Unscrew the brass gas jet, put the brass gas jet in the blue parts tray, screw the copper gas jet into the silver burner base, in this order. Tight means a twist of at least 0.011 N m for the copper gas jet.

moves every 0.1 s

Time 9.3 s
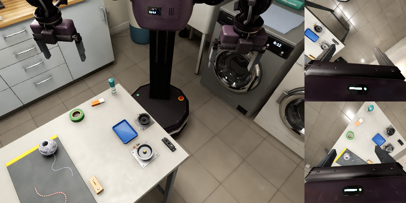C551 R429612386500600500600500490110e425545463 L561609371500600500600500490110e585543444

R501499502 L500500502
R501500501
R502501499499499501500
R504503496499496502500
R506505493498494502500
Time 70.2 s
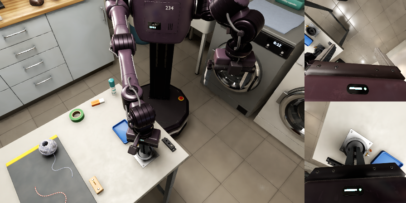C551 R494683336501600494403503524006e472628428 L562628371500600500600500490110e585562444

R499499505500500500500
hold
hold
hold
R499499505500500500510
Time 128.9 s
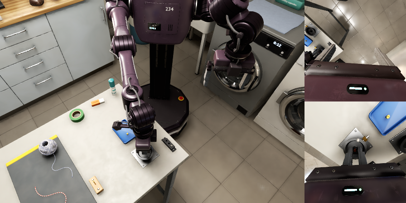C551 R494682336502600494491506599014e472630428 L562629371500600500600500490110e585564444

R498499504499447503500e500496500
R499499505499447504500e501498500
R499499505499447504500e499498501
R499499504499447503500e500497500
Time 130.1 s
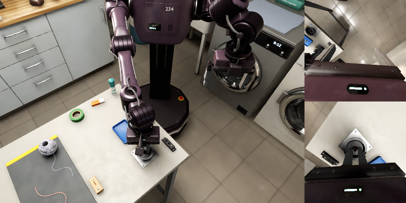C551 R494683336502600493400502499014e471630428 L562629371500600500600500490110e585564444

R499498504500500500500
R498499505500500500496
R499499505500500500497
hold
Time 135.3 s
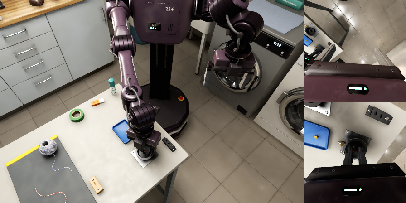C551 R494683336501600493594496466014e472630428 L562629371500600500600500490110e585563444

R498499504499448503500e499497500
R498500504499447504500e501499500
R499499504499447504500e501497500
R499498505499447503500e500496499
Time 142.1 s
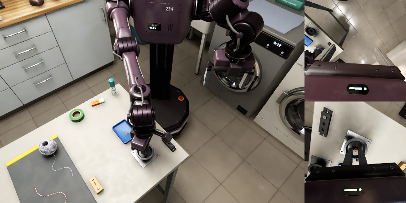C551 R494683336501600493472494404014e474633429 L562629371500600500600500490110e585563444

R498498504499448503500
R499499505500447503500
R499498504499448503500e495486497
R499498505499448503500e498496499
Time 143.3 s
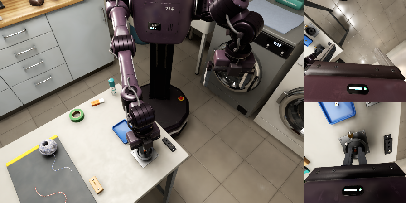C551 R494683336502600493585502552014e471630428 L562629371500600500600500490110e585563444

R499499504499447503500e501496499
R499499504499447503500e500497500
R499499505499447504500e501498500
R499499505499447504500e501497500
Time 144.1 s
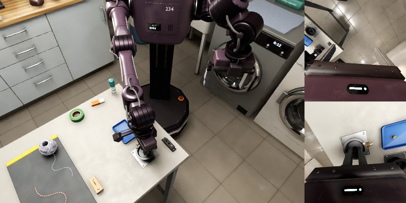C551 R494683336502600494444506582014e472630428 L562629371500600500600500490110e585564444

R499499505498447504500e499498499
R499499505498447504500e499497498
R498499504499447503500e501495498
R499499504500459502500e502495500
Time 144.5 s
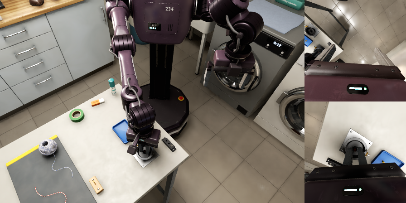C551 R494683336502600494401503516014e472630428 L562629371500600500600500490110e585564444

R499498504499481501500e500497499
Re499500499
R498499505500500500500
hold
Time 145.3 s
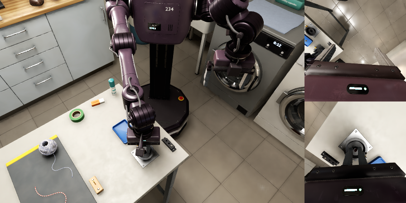C551 R494683335501600494400501499014e472627428 L562629371500600500600500490110e585563444

hold
R498499505499500500497
hold
hold
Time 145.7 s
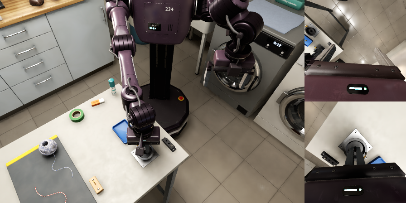C551 R494683336501600493400501499006e471630428 L562629371500600500600500490110e585563444

R499499505500500499497
R499499505501512499500
R499499505501533498500
R499499505500548497500
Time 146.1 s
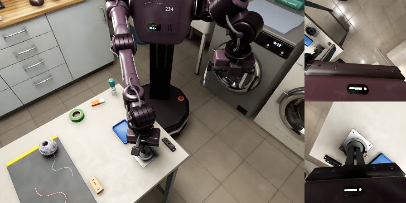C551 R494683336501600494403503522006e472630428 L562629371500600500600500490110e585563444

R499499505500553496500
R499499505501553496500
R499499505501553496500e504491500
R499499505501554497500e501495501
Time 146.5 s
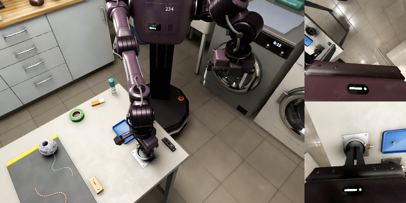C551 R494683336502600493448507585006e475632429 L562629371500600500600500490110e585563444

R499499505501554496500e500496499
R499499505501553496500e499496500
R499499505501552496500e499495499
R499499505501553496500e499496499
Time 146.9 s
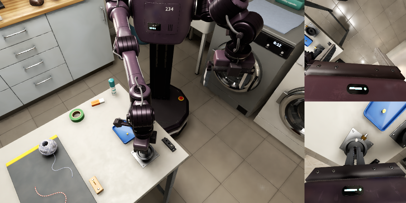C551 R494683336502600494526506596006e475631429 L562629371500600500600500490110e585563444

R499499505501553497500e500495501
R499499505501553497500e500496501
R499499505501553496500e499497500
R499499505501553496500e498497500
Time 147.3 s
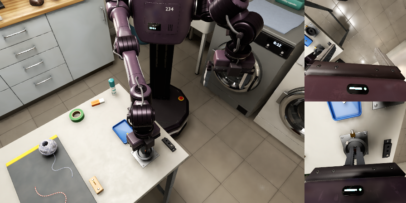C551 R494683336501600494588502548006e475631429 L562629371500600500600500490110e585563444

R499499505501553496500e499496500
R499499505500552496500e501496499
R499499505500553496500e500496500 Le496502496
R499499505501553496500e500495499
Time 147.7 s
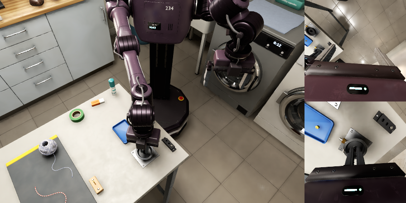C551 R494683336501600493595497470006e475631429 L562629371500600500600500490110e585563444

R499499505501553496500e499498499
R499499505501553496500e498497498
R499499505501553496500e498497499
R498499505501552496500e498496499
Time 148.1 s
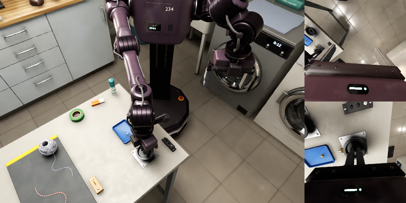C551 R494683336502600493544493410006e475631429 L562629371500600500600500490110e585564444

R498499505501552496500e498497499
R498499505501553497500e498496500
R498499505501553497500e498497500
R498499505500541497500e501498500
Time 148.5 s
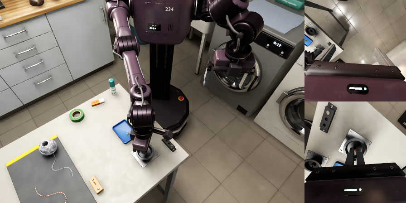C551 R494683336501600494466494406006e475631429 L562629371500600500600500490110e585564444

R498499505500520498500e500497500
Re499496499
hold
hold
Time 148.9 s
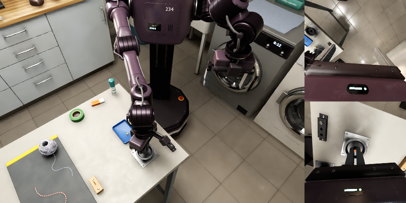C551 R494683336502600493450495413006e475632429 L562629371500600500600500490110e585564444

R499499505500500500510
R499499505500500500508
hold
hold
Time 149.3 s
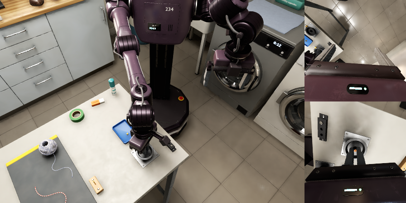C551 R494683336502600494450495413015e475631429 L562629371500600500600500490110e585564444

hold
hold
R497499504500488501500
R498499504499467502500
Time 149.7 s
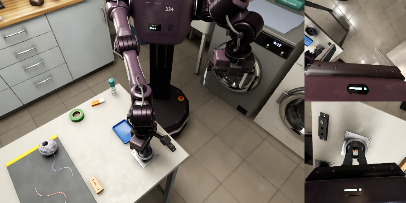C551 R494683336502600494457495410014e475631429 L562629371500600500600500490110e585564444

R498498504499452503500
R498499505499447503500
R499498505499447503500
R498500505499448503500e496490497
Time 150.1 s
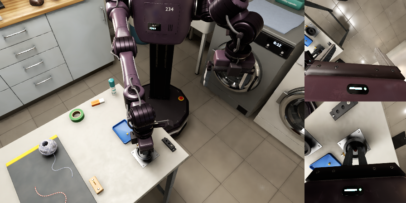C551 R494683336501600494532493405014e472632428 L562629371500600500600500490110e585564444

R498499504499448503500e497491499
R499499504499448503500e500496500
R499499504499448503500e501498500
R499499505499447503500e500497499
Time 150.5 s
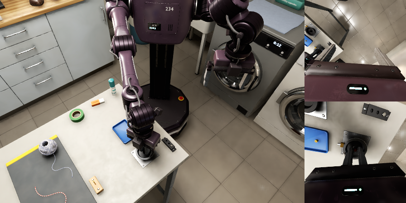C551 R494683336502600493590495456014e472630428 L562629371500600500600500490110e585563444

R499499505499447504500e499496500
R499499505499447504500e501495499
R499499505499447503500e500497499
R499499504499447503500e499497501
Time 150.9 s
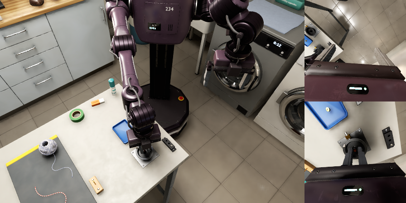C551 R494683336502600493594500535014e472630428 L562629371500600500600500490110e585563444

R498500504499447504500e500497501
R498499505499447504500e500498500
R499499505499447503500e499497500
R499499504499447503500e501497500
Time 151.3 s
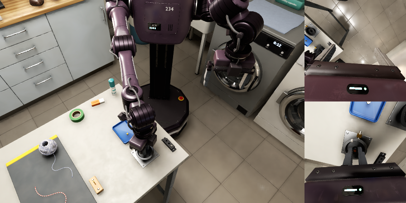C551 R494683336502600494540505592014e472630428 L562629371500600500600500490110e585563444

R498499504499448504500e501496500
R499499505499448504500e500497500
R498499504499447503500e500497500
R498499504499447503500e500497500
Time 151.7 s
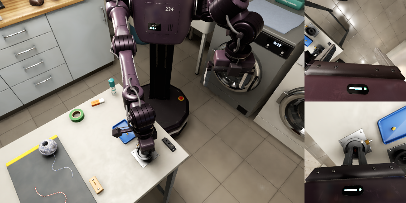C551 R494683336502600494462506592014e472630428 L562629371500600500600500490110e585564444

R499499505499447503500e500498500
R499499505499447503500e499496500
R499500504499447503500e499496500
R498499504498447503500e498495499 Le496502497
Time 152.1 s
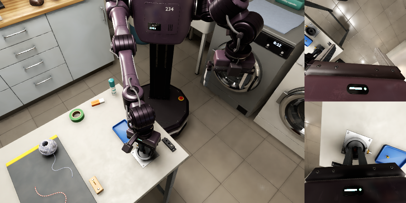C551 R494683336502600494407504536014e472629428 L562629371500600500600500490110e584564444

R498499505499459503500e497497501
R498498504499481501500e500497500
R500500505500495500500
hold
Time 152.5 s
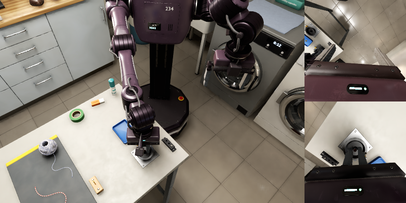C551 R494683336502600494400502499014e472629428 L562629371500600500600500490110e585563444

hold
R498499504500501500494
hold
hold
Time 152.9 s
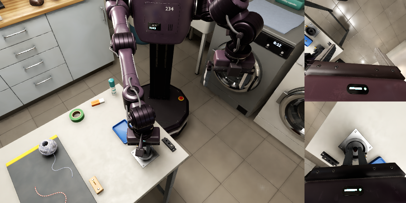C551 R494683335501600494400501500014e472627428 L562629371500600500600500490110e585563444

hold
R498499505499500500497
hold
hold
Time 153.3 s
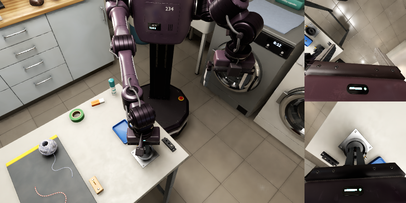C551 R494683335501600493400501499006e472630428 L562629371500600500600500490110e585563444

hold
R499499505500512499500
R499499505501533497500e501497500
R499499505501547496500e502501500
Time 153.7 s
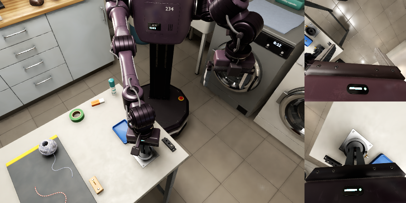C551 R494683335502600493403503523006e472630428 L562629371500600500600500490110e585563444

R499499505501552497500
R499499505501553497500
R499499505500553496500
R499499505500553496500e505497500
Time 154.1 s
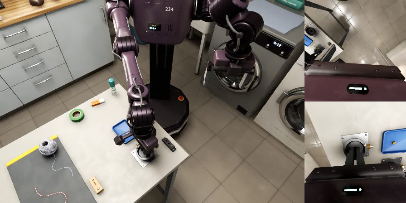C551 R494683336502600493449507586006e474633429 L562629371500600500600500490110e585563444

R499499505501552496500e502491499
R499499505501552496500e500492498
R499499505501553497500e498496499
R499499505501553497500e498496498
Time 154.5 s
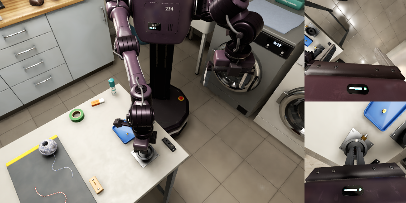C551 R494683336501600493526506596006e475632429 L562629371500600500600500490110e585563444

R499499505501553496500e499496499
R499499505501553496500e498496500
R499499505501553496500e499495500
R499499505500553496500e501497499
